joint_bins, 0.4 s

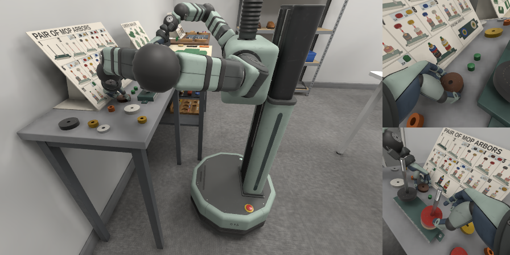R joints 136 51 68 123 44 -10 -11, 451 -76 937, -13 49 -86, 97 26 0, 26, tips 13 12 104, 13 65 105, 5 37 62, -9 33 55. L joints 112 47 68 99 35 -15 -41, 542 103 833, -21 -45 -87, -91 41 1, 32, tips 13 -9 105, 13 -68 105, 5 -38 52, -8 -36 47. Torso joints 544. Base. Camera 177 740 1150, 9 -81 -57, -99 -11 0

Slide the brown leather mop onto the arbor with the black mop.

124 129 125 131 125 134 126 80 128 128 128 128 129 128 128 128 128 128 128 128 128 128 128 128 128 128 128 52 128 128 128 128 128 128 128 128 128 128 128 128 128 128 128 128
